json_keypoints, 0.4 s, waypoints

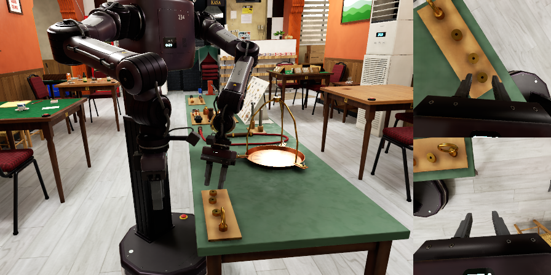R 518 -459 162, 0 0 -100, 71 -71 0, 42. L 436 -156 49, 5 -37 -93, -99 -14 0, 42. Base. Camera 979 -826 492, -62 73 -31, 77 64 -3
{"right": {"points": [518.7, -459.0, 282.3, 496.5, -437.4, 162.4, 540.0, -480.9, 162.2]}, "left": {"points": [430.1, -111.5, 160.2, 405.6, -160.0, 48.8, 467.0, -151.6, 48.9]}, "base": [0.0, 0.0, 0.000]}

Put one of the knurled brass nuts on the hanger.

{"right": {"points": [518.5, -458.8, 282.3, 496.2, -437.3, 162.4, 539.8, -480.7, 162.3]}, "left": {"points": [430.0, -112.6, 148.3, 406.0, -161.0, 36.9, 466.5, -152.6, 37.0]}, "base": [0.0, -0.1, 0.000]}
